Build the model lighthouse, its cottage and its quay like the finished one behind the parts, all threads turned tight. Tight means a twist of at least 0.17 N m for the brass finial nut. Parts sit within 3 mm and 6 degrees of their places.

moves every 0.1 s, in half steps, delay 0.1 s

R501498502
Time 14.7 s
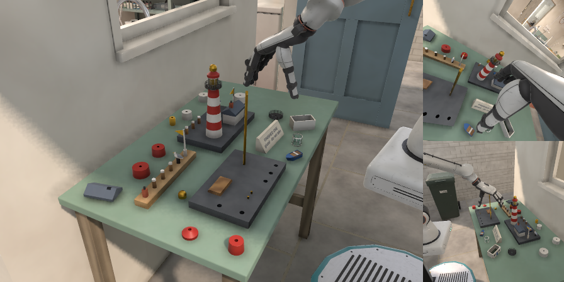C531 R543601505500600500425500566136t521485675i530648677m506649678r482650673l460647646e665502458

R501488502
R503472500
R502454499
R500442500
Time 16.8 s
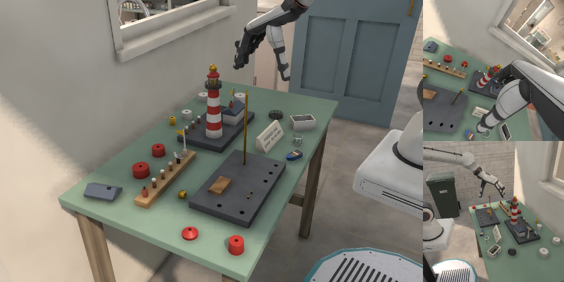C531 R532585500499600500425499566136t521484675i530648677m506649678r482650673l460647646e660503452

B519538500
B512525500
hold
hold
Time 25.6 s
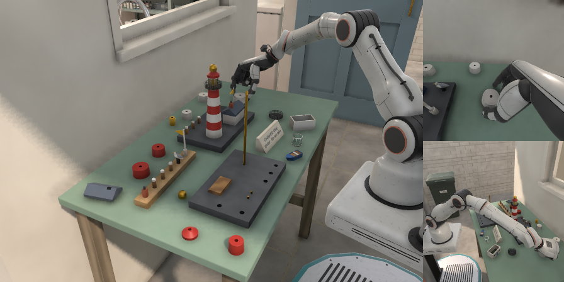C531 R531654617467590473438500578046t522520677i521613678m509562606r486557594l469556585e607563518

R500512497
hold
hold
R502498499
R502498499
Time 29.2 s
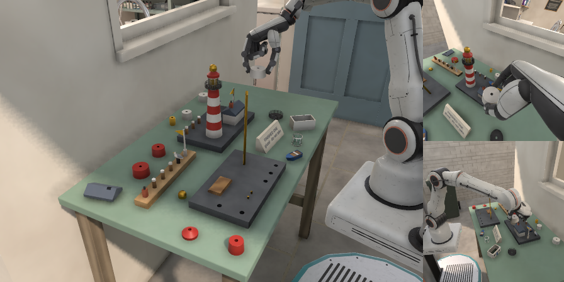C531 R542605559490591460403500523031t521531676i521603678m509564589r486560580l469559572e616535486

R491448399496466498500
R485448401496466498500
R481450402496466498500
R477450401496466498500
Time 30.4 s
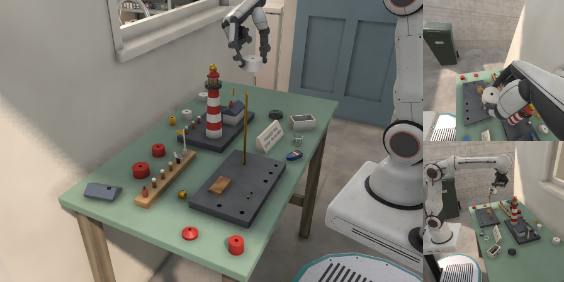C531 R527576496520590463411501454031t521531676i521603678m509564589r486560580l469559572e613529466

R480542441
R491546471
R499536490
R502518499
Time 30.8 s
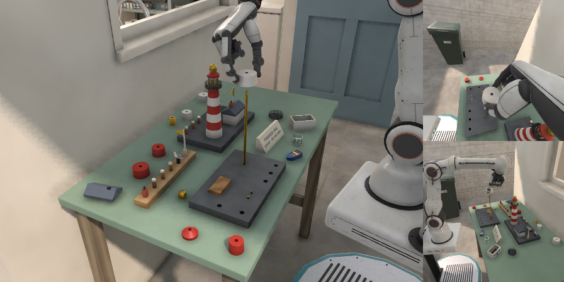C531 R522583483523590464414501448031t521531676i521603678m509564589r486560580l469559572e614529463

R503504500498500501500
hold
hold
hold
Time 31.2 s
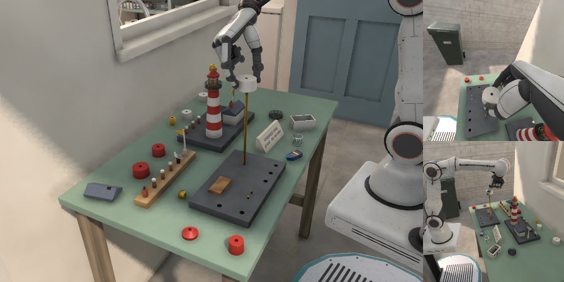C531 R522586483523590463414500448031t521531676i521603678m509564589r486560580l469559572e614529463

hold
hold
hold
hold
R504498502
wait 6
R503500500
R504504499500500503500
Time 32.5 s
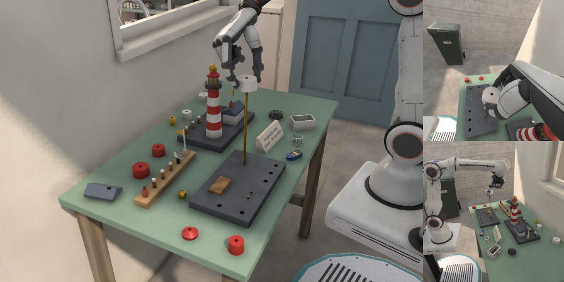C531 R523586483523590463414500448031t521531676i521603678m509564589r486560580l469559572e614529463

R506508498501500504500
R504510499
R503510500
R503510500
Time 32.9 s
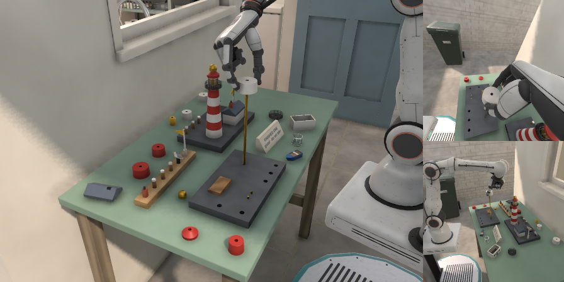C531 R523588483521591464414499448031t521531676i521603678m509564589r486560580l469559572e615528462

R503508500
hold
hold
hold
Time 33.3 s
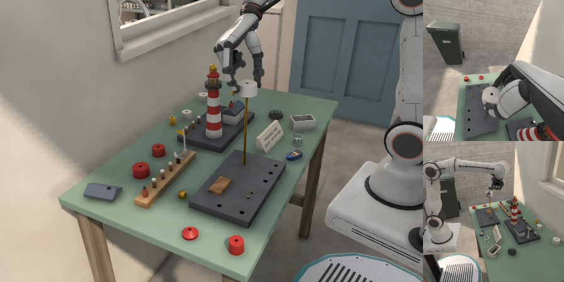C531 R523589483521591463414499448031t521531676i521603678m509564589r486560580l469559572e615528462

R503520500
R503546500
R503574500
R502592499
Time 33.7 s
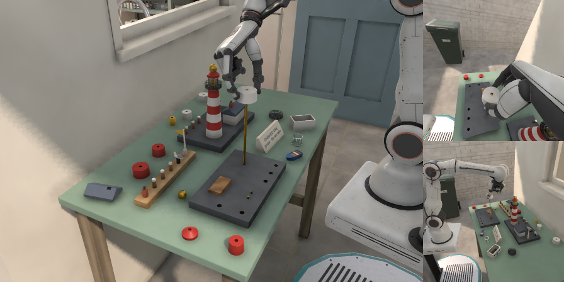C531 R523596483521591464414499448031t521531676i521603678m509564589r486560580l469559572e614529462

R504604499
R504604499
R503608500
R503608500
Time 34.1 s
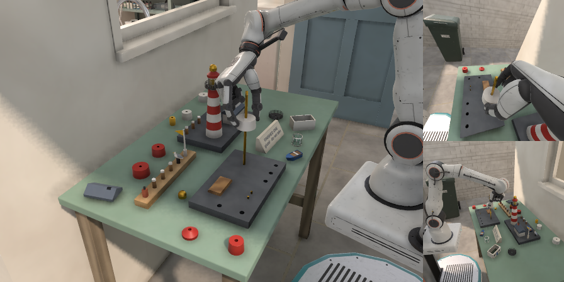C531 R523619483521590463414499448031t521531676i521603678m509564589r486560580l469559572e611530465

R504606499
R504600499
R504586499
R504566499
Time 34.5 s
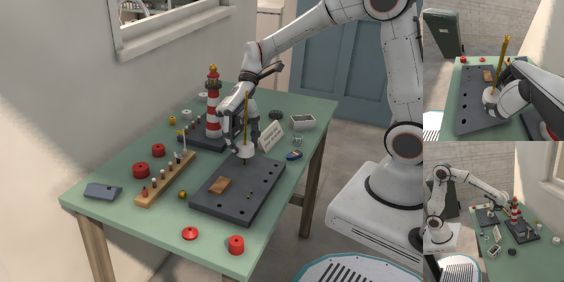C531 R523642483522590463414499448031t521532676i521603678m509564589r486560580l469559572e604533471

R503540500
R503522500
R504508499
hold
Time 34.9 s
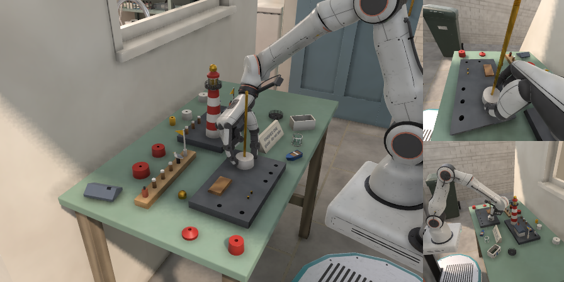C531 R523650483521591463414499448030t521532676i521603678m509564589r486560580l469559572e600535474

R502500499
hold
Rt502509499i502489498
R504498499t500503500i500496500
Rt499500500i500501500
Rt500499500i500501500
R502498499t500498500i500502500
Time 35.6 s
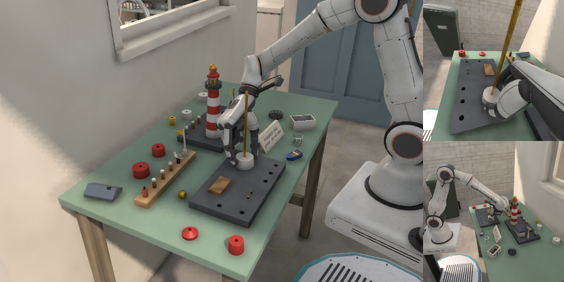C531 R523650483521591464414499448032t521531676i521605678m509564589r486560580l469559572e600535474

Rt500497500i500502500
R501494502t500494500i500505500m500499503r500499502l500499502
R497478508t500492500i500506500m500499508r500496504
R492462515t501494500m500497510r500498508l501497507
